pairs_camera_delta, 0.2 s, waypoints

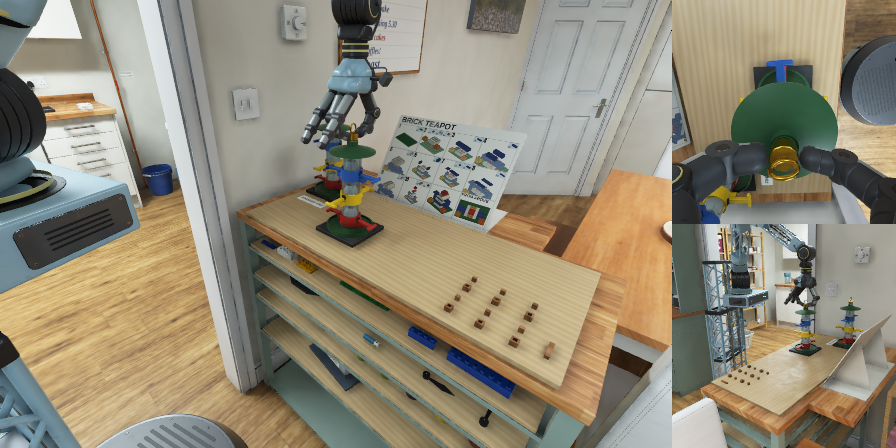R 42 -216 799, -1 88 48, -74 31 -59, 27, tips 0 -26 158, 30 122 159, 0 24 160, -30 122 159. Camera 471, 1 -88 -48

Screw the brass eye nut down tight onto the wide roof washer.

position x=+0 y=+0 z=+1 rotation rx=+0.1 ry=+0.2 rz=+0.0 grip=+1 thumb thumb_x=+0 thumb_y=+0 thumb_z=+0 index index_x=+0 index_y=+2 index_z=-2 middle middle_x=+0 middle_y=-1 middle_z=+0 ring ring_x=+0 ring_y=+1 ring_z=-1
